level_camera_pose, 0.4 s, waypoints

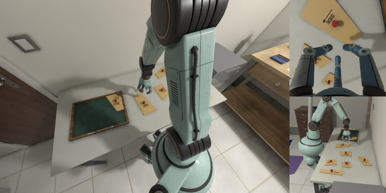R 6 586 441, -2 100 1, -66 -2 75, 33, tips 0 -24 146, 21 12 147, -21 12 146. Base. Camera 680, 0 83 55, 100 0 0
R501647360498600501434498575033t500500500i500500500m500500500 B500500500

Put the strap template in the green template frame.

R542647368499600501434499575033t500499500i501500500m499501500
